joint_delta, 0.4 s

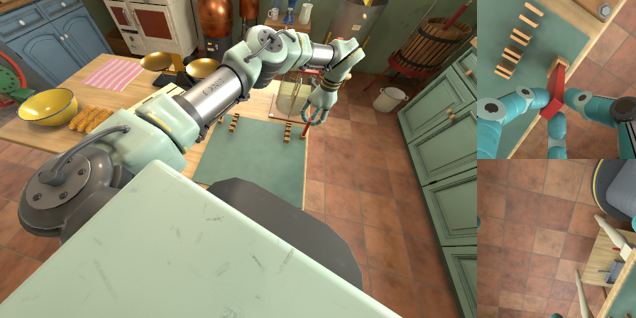R joints 128 88 -93 120 -145 165 52, 291 -461 1137, 0 0 -100, 0 100 0, 142, tips 0 -82 147, 71 41 147, -71 41 147. L joints 94 0 -115 43 -96 91 2, 637 35 924, -1 0 -100, 98 -18 -1, 16, tips 0 16 146, 14 -8 147, -14 -8 146. Torso joints 384. Base. Head 32 59. Camera 83 33 1402, 43 28 -86, 53 -85 0

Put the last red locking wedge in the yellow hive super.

Rt500500500m500500500 L544628506709476469776496t500499500i497502499m502500500 B500500500 E500500
